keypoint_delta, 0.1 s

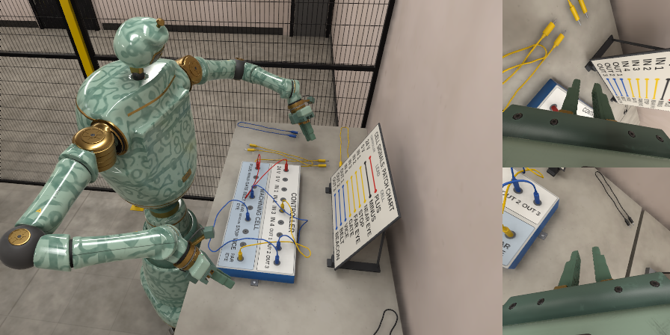R -84 837 489, 70 71 -10, 40 -50 -77, 22. L 217 854 1128, 40 78 -48, 37 -62 -69, 22. Base. Camera 1024, -2 67 74, 100 2 0

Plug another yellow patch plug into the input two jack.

R500500500 L513518496512510521525501533 B500500500
